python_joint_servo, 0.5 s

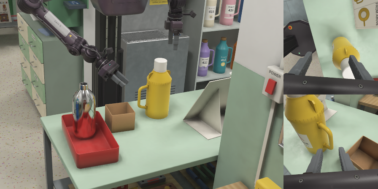R joints 63 67 -122 116 20 -12 60, 439 -134 164, 61 58 -54, 69 -73 0, 34. L joints 118 29 -117 109 -70 18 -117, 447 107 332, 0 0 -100, 97 -26 0, 80. Torso joints 860. Base. Camera 1995 -845 924, -80 42 -43, 44 90 5
right.servo_j([1.100, 1.168, -2.124, 2.023, 0.347, -0.203, 1.045])
right.gripper.move(0.034)
left.servo_j([2.054, 0.508, -2.036, 1.908, -1.227, 0.321, -2.045])
left.gripper.move(0.080)
torso.move(0.860)
base.move(0.000, 0.000, 0.000)

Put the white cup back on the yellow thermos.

finish()
